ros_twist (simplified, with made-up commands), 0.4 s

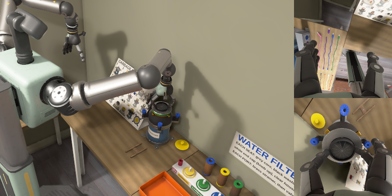R 581 -370 248, 0 4 -100, -69 72 3, 64, tips 0 -44 145, 23 78 145, 0 38 146, -23 77 145. L 477 236 348, 0 0 -100, 0 -100 0, 126, tips 0 76 145, 23 -74 147, 0 -74 147, -23 -74 147. Base. Camera -437 -1033 1201, 64 48 -60, 64 -76 7

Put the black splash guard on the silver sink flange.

right_twist: {linear: {x: -0.002, y: 0.000, z: -0.001}, angular: {x: 0.00, y: 0.00, z: 0.00}}
right_gripper: {position: 0.064}
right_thumb: {thumb_x: 0.000, thumb_y: -0.027, thumb_z: 0.001}
right_index: {index_x: 0.000, index_y: 0.000, index_z: 0.000}
right_middle: {middle_x: 0.000, middle_y: 0.034, middle_z: 0.005}
right_ring: {ring_x: 0.000, ring_y: 0.000, ring_z: 0.000}
left_twist: {linear: {x: 0.000, y: 0.000, z: 0.000}, angular: {x: 0.00, y: 0.00, z: 0.00}}
left_gripper: {position: 0.126}
left_thumb: {thumb_x: 0.000, thumb_y: 0.000, thumb_z: 0.000}
left_index: {index_x: 0.000, index_y: 0.000, index_z: 0.000}
left_middle: {middle_x: 0.000, middle_y: 0.000, middle_z: 0.000}
left_ring: {ring_x: 0.000, ring_y: 0.000, ring_z: 0.000}
cmd_vel: {linear: {x: 0.000, y: 0.000}, angular: {z: 0.000}}
